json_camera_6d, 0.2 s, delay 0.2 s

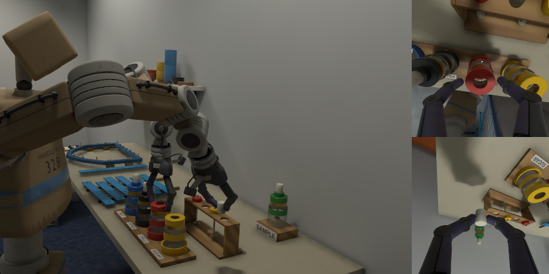R 38 169 953, 28 77 57, -79 -15 59, 15, tips 0 -15 145, 0 16 145. L -138 200 1150, -4 98 18, 66 16 -73, 64, tips 0 40 146, 0 -40 146. Base. Camera 527, 4 -98 -18
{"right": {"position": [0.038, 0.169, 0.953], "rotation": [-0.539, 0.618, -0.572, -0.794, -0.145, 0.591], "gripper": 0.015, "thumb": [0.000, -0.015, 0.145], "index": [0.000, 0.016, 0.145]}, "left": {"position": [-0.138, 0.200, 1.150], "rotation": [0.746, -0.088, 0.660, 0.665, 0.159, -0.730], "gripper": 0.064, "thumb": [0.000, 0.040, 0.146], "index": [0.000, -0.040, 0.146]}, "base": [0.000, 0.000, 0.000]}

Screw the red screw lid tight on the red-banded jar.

{"right": {"position": [0.038, 0.169, 0.953], "rotation": [-0.539, 0.618, -0.572, -0.794, -0.145, 0.591], "gripper": 0.000, "thumb": [0.000, 0.017, 0.126], "index": [0.000, -0.032, 0.107]}, "left": {"position": [-0.139, 0.200, 1.150], "rotation": [-0.031, -0.181, 0.983, 0.999, 0.035, 0.038], "gripper": 0.063, "thumb": [0.000, 0.040, 0.146], "index": [0.000, -0.041, 0.147]}, "base": [0.000, 0.000, 0.000]}
